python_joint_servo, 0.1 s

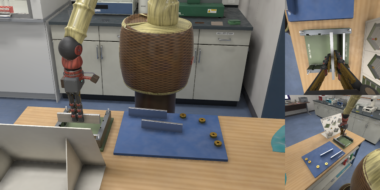R joints 105 44 28 72 1 35 62, -140 -640 99, 1 0 -100, 21 -98 0, 10. Torso joints 421. Base. Camera 407 -1542 749, -26 84 -48, 95 30 0
arm.servo_j([1.834, 0.772, 0.486, 1.262, 0.016, 0.619, 1.080])
arm.gripper.move(0.010)
torso.move(0.421)
base.move(0.000, 0.000, 0.000)

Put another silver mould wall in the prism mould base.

arm.servo_j([1.835, 0.784, 0.488, 1.254, 0.011, 0.610, 1.083])
arm.gripper.move(0.000)
